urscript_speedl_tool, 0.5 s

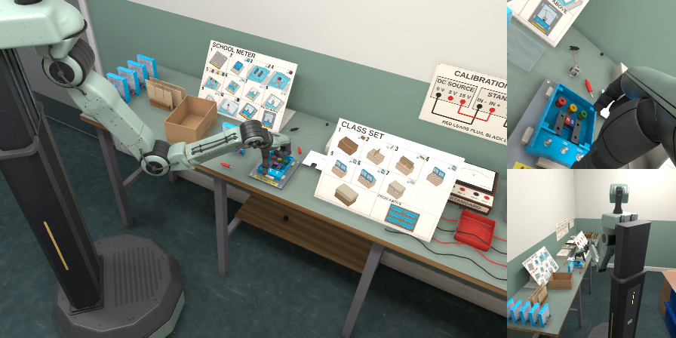R 107 1068 1190, 14 99 1, 61 -9 79, 74, tips 19 -9 148, 19 115 150, 8 52 90, -13 48 80. Base. Camera 1947, 2 68 73, 100 -2 0

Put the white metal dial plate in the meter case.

speedl(in_tool([-0.045, 0.132, -0.021, -0.10, 0.12, 0.93]), a=5)
rq_move(97)
set_thumb([0.000, -0.004, 0.001])
set_index([0.000, 0.000, 0.000])
set_middle([0.000, 0.000, 0.000])
set_ring([0.000, 0.000, 0.000])
set_base([0.000, 0.000, 0.000])
